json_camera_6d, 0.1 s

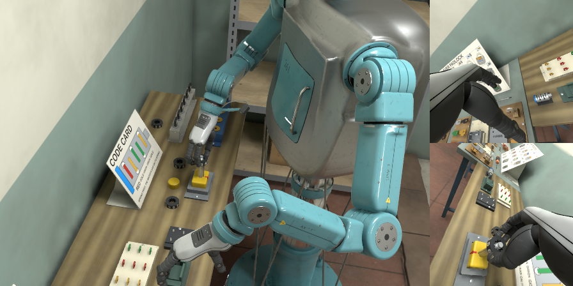R -38 44 1407, -4 78 63, -56 50 -66, 33, tips 15 22 124, 21 70 125, 4 70 125. L -44 257 958, -5 78 63, 97 -11 21, 96, tips 15 12 123, 21 -106 124, 4 -106 125. Base. Camera 1833, 5 -78 -63
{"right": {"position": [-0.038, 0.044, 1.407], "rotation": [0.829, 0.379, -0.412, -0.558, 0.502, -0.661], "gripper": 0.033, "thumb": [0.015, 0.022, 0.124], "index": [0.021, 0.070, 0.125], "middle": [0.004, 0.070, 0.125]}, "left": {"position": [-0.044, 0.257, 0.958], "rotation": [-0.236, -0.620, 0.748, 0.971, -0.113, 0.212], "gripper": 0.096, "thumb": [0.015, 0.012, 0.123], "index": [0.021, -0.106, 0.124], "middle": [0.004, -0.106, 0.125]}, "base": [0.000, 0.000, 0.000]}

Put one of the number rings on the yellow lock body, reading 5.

{"right": {"position": [-0.040, 0.065, 1.424], "rotation": [0.829, 0.379, -0.412, -0.558, 0.501, -0.661], "gripper": 0.018, "thumb": [0.016, 0.039, 0.120], "index": [0.021, 0.060, 0.123], "middle": [0.004, 0.064, 0.123]}, "left": {"position": [-0.044, 0.257, 0.958], "rotation": [-0.236, -0.620, 0.748, 0.971, -0.113, 0.212], "gripper": 0.096, "thumb": [0.015, 0.012, 0.123], "index": [0.021, -0.106, 0.124], "middle": [0.004, -0.106, 0.125]}, "base": [0.000, 0.000, 0.000]}
